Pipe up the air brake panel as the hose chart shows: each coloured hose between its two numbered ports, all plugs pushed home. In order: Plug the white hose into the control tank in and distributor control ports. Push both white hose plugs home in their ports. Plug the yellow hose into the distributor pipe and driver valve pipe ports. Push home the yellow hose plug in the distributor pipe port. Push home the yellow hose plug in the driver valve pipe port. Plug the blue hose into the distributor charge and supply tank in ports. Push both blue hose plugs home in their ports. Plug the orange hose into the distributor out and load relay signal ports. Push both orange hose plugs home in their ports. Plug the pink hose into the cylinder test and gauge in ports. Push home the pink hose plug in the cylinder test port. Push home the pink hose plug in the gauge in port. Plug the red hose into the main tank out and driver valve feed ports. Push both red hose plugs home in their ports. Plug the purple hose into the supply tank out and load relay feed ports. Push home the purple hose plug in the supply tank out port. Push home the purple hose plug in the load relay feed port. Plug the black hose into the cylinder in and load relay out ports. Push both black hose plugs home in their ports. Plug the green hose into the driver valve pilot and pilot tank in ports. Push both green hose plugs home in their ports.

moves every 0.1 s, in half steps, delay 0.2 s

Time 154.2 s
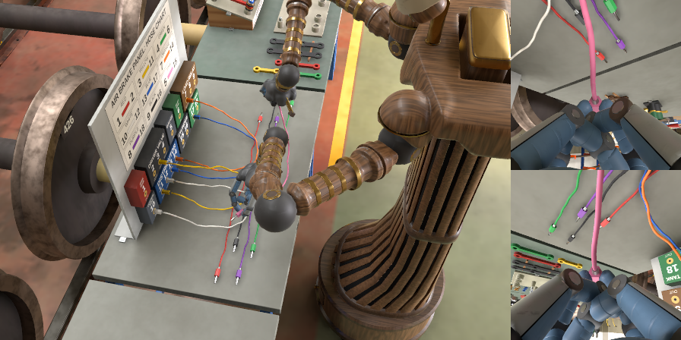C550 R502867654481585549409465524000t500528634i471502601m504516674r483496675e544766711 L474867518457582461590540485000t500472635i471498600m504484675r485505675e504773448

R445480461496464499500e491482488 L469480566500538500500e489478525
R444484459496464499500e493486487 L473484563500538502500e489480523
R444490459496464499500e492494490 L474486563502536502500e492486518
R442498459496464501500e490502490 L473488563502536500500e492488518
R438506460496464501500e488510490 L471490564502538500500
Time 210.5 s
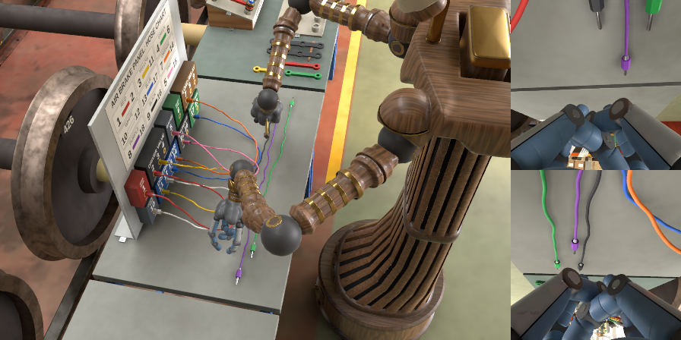C550 R496896659498584555433459561000t500528635i471502600m501527678r473500679e535785703 L461898498479584450585541533000t500472635i471498600m500472679r473500679e508797443

R528552545503514497500 L530542477497490497500e508532500
R519538533502508498500 L521528483498492498500e503520503
R512524520500504498500 L514516489498494500500
R508510510 L509508496
R505502503500502500500
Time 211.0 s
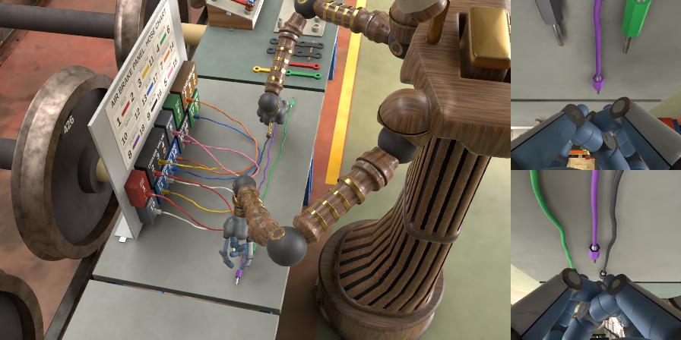C550 R505911673510582557441459569000t500528634i471502600m501527678r473500679e541794708 L469911490489582444581540543000t500472636i471499600m500472679r473500679e511807442

hold
hold
hold
L502498500
R500500500 L502498498
R498500498
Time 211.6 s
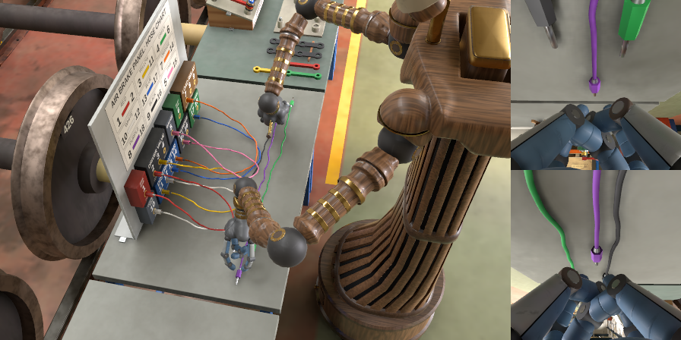C550 R506913675511582556441459570000t500528636i471502600m501527678r473500679e541795709 L470913490490582444580540544000t500472635i470498600m500472679r473500679e512808442

L500500500
hold
L502498502
R505500503500500498500 L502500502
R509508512498500490500 L503518505
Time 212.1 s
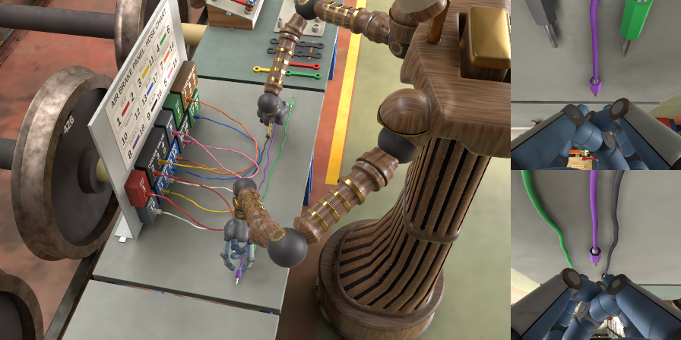C550 R505913674511582556441459570000t500528635i471502600m501527678r473500679e541795709 L470913489490582444580540544000t500472634i471498600m500472679r473500679e512808442

R511516524496500480500 L504538509500502500500
R514520530495500477500 L502538510
R512520528495500478500 L503530505
R508522517498500488500 L504516501
R505524505499500496500e491516488
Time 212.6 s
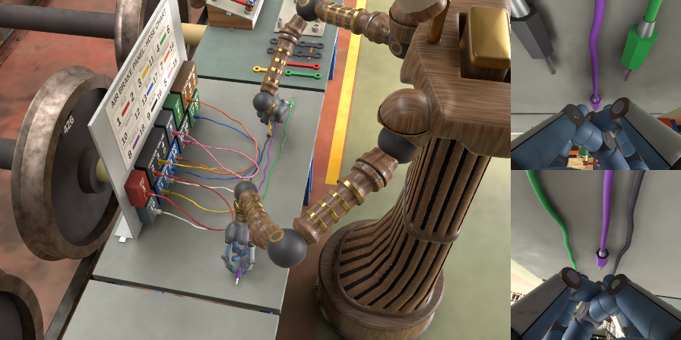C550 R508917679523581554436471571000t500528635i471502600m501527678r473500679e542798709 L470920491490582444581540543000t500472636i471498600m500472679r473500679e511813445

R502516500
R498506500
R490502502
R486500503
R484498503m499500501
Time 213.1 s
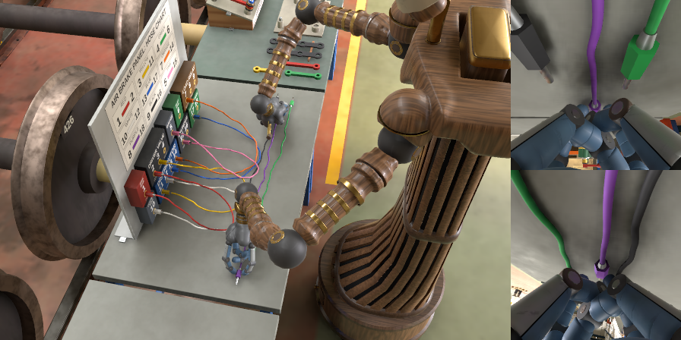C550 R508921681526580554435474571000t500528635i471502600m501527678r473500679e541800708 L470922491489582444581540543000t500472634i471498600m500472679r473500679e512814445

R486496503
R494488501
R502478500500500502500
R507482486502500512500
R508492472504500520500
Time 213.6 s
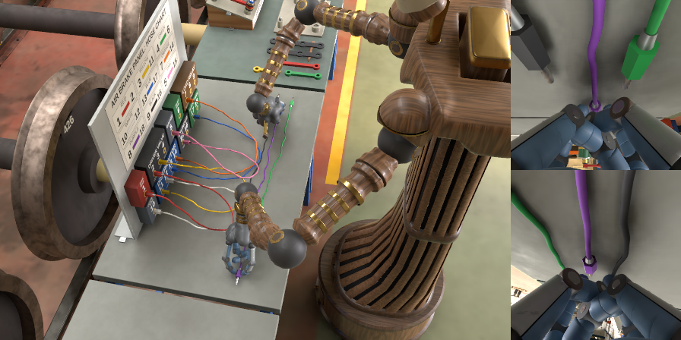C550 R504919681526580554435474571000t500528634i471502600m500527679r473500679e541800707 L470922491489582444581540543000t500472636i471499600m500472679r473500679e512814445

R509496467505500523500e495498495
R508498470505500523500e495500495
R506510480503500514500e494508493
R505520495
R502518502
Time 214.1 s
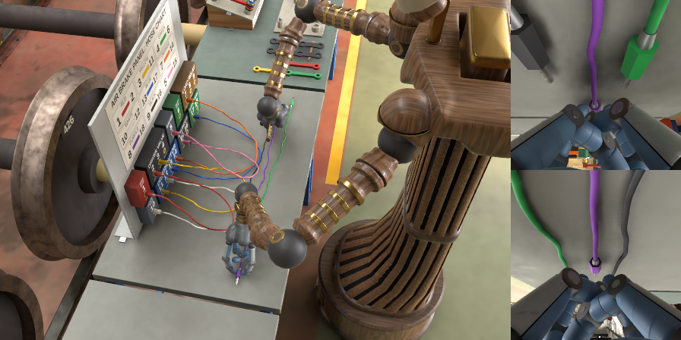C550 R506918674511582557441460570000t500528635i471502600m500527679r473500679e541798707 L470922491489582444581540543000t500472635i471498600m500472679r473500679e512814445

R502512502
hold
hold
hold
hold
Lm500507500r507500500
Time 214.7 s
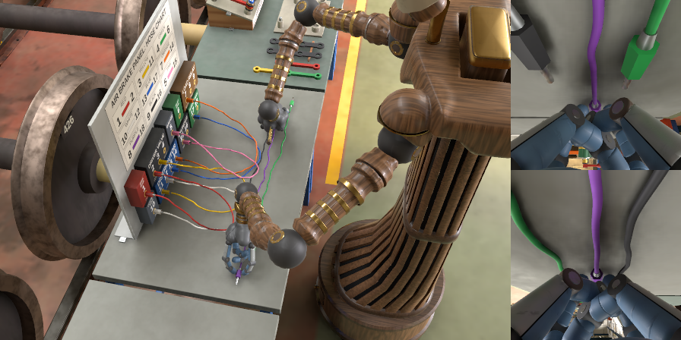C550 R506922674511582557441459570000t500528634i471502600m500527679r473500679e540801706 L470922491489582444581540543000t500472634i471498600m500472679r473500679e512814445

Lm500513495r514500494
Lm500515493r515500493
Lm499515492r515500492
Lm497514492r514497492
Lm494514491r514494491
Lm492513492r512493492
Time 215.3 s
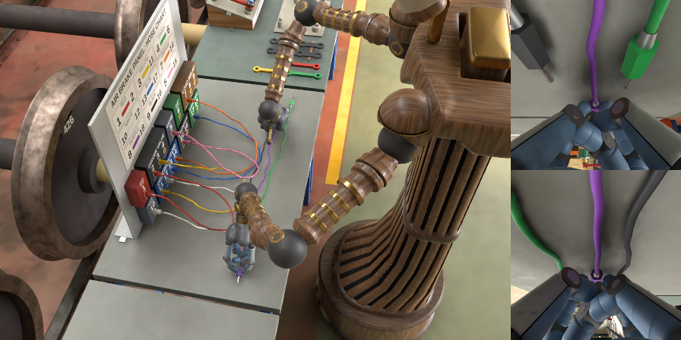C550 R506922674511582557441459570000t500528636i471502600m500527679r473500679e540801706 L470921491489582444581540543000t500472636i470498600m503482676r483503675e512814445

Lr511492493
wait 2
Rm500493500r507500500
Rm500485493r515500493
Rm500485492r515500492
Rm500485492r515501492
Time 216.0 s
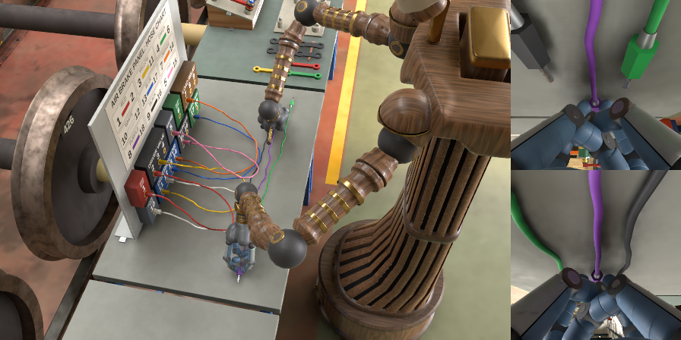C550 R506922674511582557441459570000t500528636i471502600m500526680r474500679e540801706 L470921491489582444581540543000t500472635i470498600m504483675r485504674e512814445

Rm497486492r514504492
Rm494486491r514508491
Rm493487492r513509492
Rr512509493
hold
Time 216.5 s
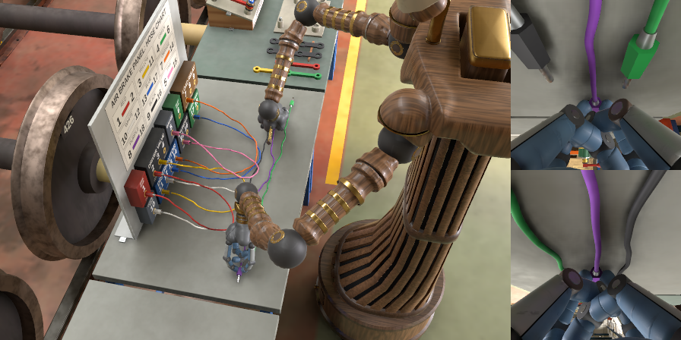C550 R506921674511582557441459570000t500528634i471502600m504517675r485496674e540801706 L470921491489582444581540543000t500472634i470498601m504483675r485504674e512814445

hold
R506478499504500499500 L506476501496500501500e489484506
R512452499508500498500 L510450500492500502500e485474507
R519426502512500498500 L519424502486500503500e483468508
R530410508516500497500 L530410506484500503500e476456513
R545406517516498497500 L538406516484500503500e458424532
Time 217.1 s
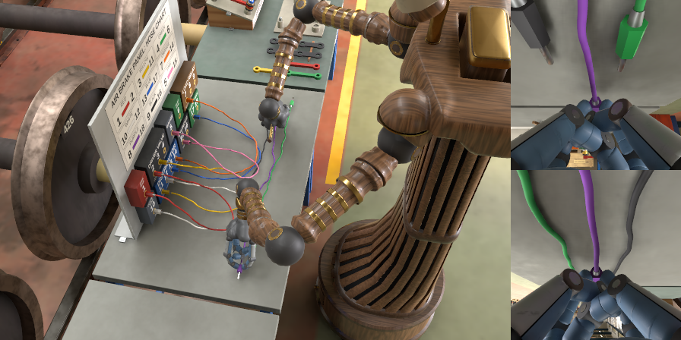C550 R507914674512579560441457568000t500528634i471502601m504516675r485496674e539798706 L472914491488579440580543541000t500472634i471498601m504484675r485504674e510811445

R555414529514498497500 L549412528486502501500e441398558
R567432545509498496500 L560428542488502501500e437398577
R575450556505498497500 L565446558492502500500e440414591
R569452565503494497500e528478527 L560450571495506497500e446428600
R555450568501490496500e558434543 L548448580497510497500e458440599
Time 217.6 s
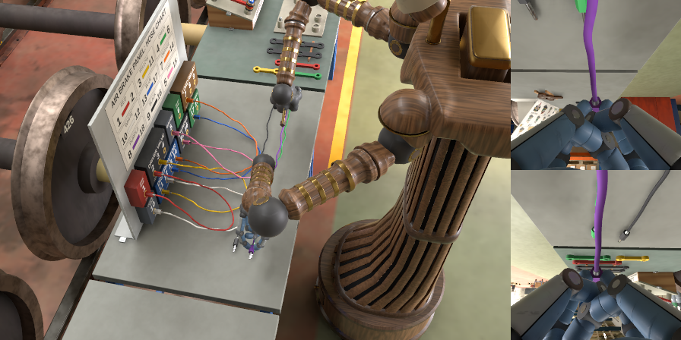C550 R521892682511572568438451562000t500528635i471502600m504516675r485496674e543782712 L484892498484572432580550534000t500472635i470498600m504484675r485504674e499789455

R519438561497484495500e558414535 L517440580499514496500e466430597
R488432548497480495500e547416519 L490434578499520494500e476420591
R462430533497478495500e534420505 L471432576499524494500e487428572
R449434521497474495500e529432500 L460436574501526494500e495446552
R442442506497470495500e531466510 L459446574501528494500e496458548
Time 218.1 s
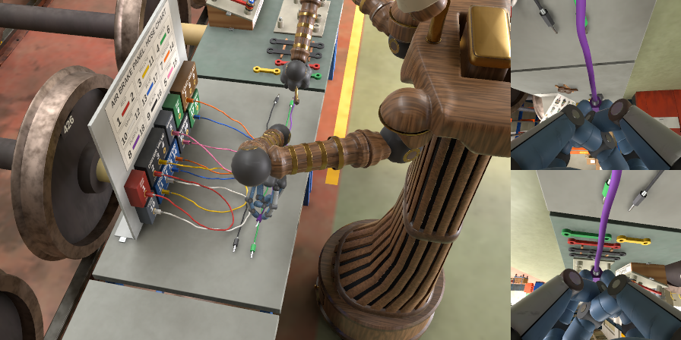C550 R527876698504572569428454552000t500528634i471502601m504516675r485496674e559762722 L490875520475571434585548520000t500472634i471498601m504484675r485504674e489768481

R441452494495466495500e527484511 L463456577501532496500
R446464485493464495500e525490513 L472464580503534497500
R448474478491464496500e527510519 L476472579505532497500
R451480474491464498500e522510516 L479480574503532497500
R453484471491464498500e511494504 L483486573503534497500
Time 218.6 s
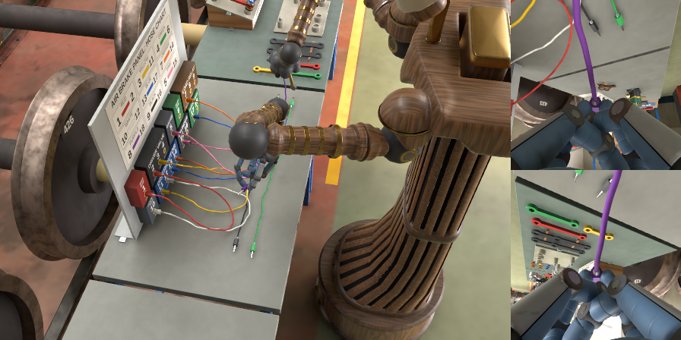C550 R511863697487577563413461529000t500528635i471502600m504516675r485496674e568751724 L479863542461573445590544494000t500472635i470498600m504484675r485504674e488756494

R456488468491464498500e508486500 L485490573505534497500
R460490468492468500500 L486492570505532497500e495510515
R475492477496478499500 L487492574505534497500e494516511
R487496486498488498500 L486494577507536496500e497508517
R477498480494482499500 L488494576507536496500e500498518
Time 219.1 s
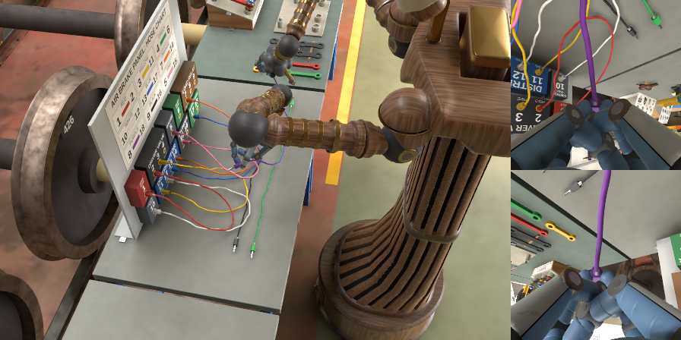C550 R498860690472582550406465503000t500528634i471502601m504516675r485496674e572749726 L473860564449577461585541468000t500472634i471498601m504484675r485504674e487754503

R463500469491470498500 L489496572505534497500
R454504467491464498500 L486496570505532497500
R450508466489464498500 L484498569505532497500e499502513
R444518469489464498500 L484500569505534497500e499502513
R439528472491462498500 L482500571505534497500e498506509
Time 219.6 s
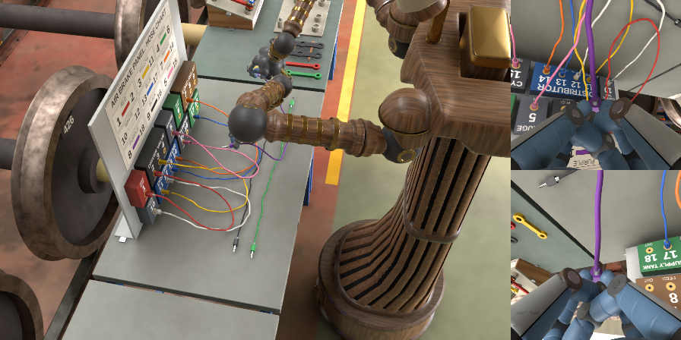C550 R488861683463585537407468482000t500528635i471502600m504516675r485496674e572750726 L469859587443580482573540444000t500472635i471498600m504484675r485504674e486755509

R434546479491464498500 L482504569505532497500e496514509
R434564487491468498500 L479508564506530499500e496516509
R436578497494474499500 L480512551504526499500e495516507
R440586505498480500500 L484512538502520500500e497514507
R439584509498484500500 L484512532502516500500
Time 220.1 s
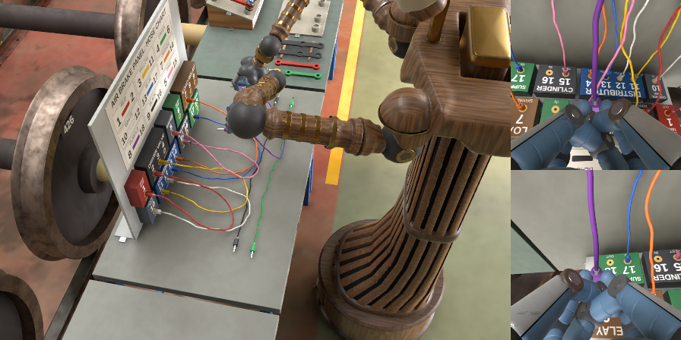C550 R469874677457589518416468456000t500528634i471502601m504516675r485496674e567758726 L463860607442582502554540426000t500472634i470498601m504484675r485504674e486756513

R435580510498486500500e457568482 L484512530502514500500
R431576513498490502500e449562472 L484512530502512500500
R427570513500494502500 L486514530502508500500
R431556513500496500500 L487512525502504500500
R441542511 L488506521
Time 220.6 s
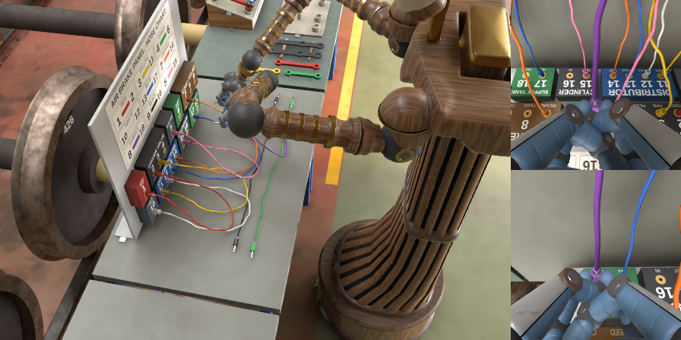C550 R450897681456589510423468445000t500528634i471502600m504516675r485496674e556775722 L458864618444582510543540419000t500472634i471498601m504484675r485504674e485760517

R457528509500500502500e470532474 L495506513500502502500
R473516506 L500502508
R488506501500500502500 L503498503
L502498500502500500500
hold
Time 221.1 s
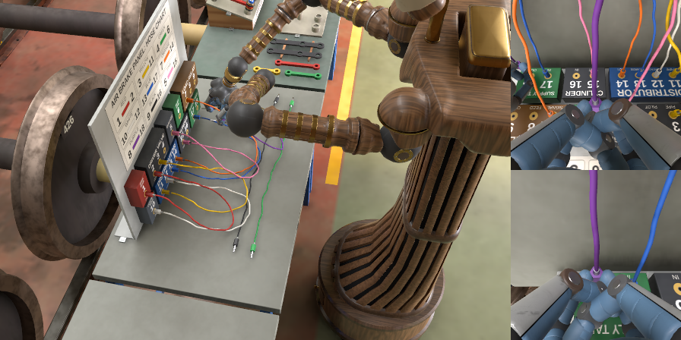C550 R436907683456589509424468444000t500528634i471502600m504516675r485496674e547785715 L455867623444582511542540418000t500472634i470498601m504484675r485504674e485763521

hold
hold
hold
R501496496 L501498496
L503498493
hold
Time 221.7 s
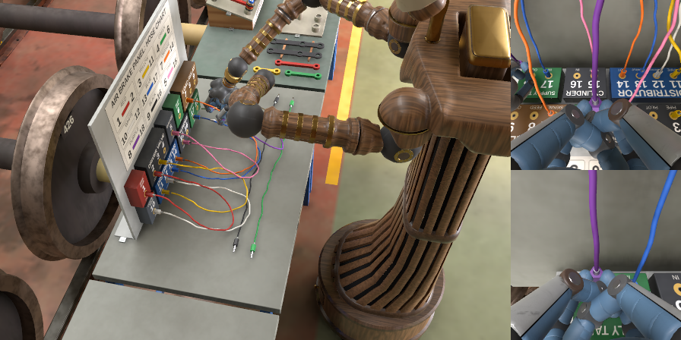C550 R436907683456589509424468444000t500528634i471502601m504516675r485496674e547786715 L455867623444582512542541419000t500472634i471498601m504484675r485504674e485763521

hold
L502498498
hold
R500498498501500504500
R498500498502498508500
R496500499502498512500
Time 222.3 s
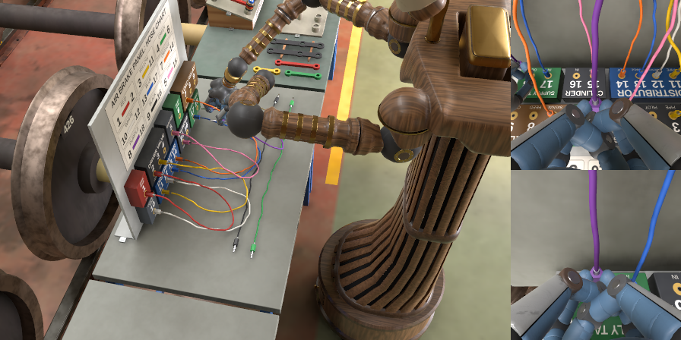C550 R436906683455589509424467444000t500528635i471502600m504516675r485496674e547786715 L455867622444582512542541419000t500472635i471498600m504484675r485504674e485763520

R495500497503498514500
R497502497502498512500
R498500498502500510500e504518501
R496498499502500508500e500512498
R493498497
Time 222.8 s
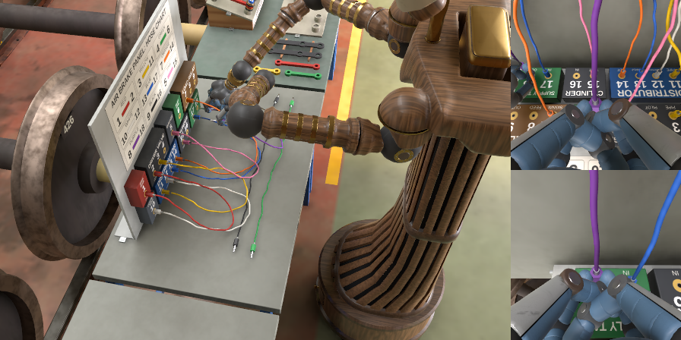C550 R434907683446584510428461442000t500528634i471502601m504516675r485496674e549790717 L455867622444582512542541419000t500472634i470498601m504484675r485504674e485763520

R492500500
R490498500
R488498501
R486496501
R486496501
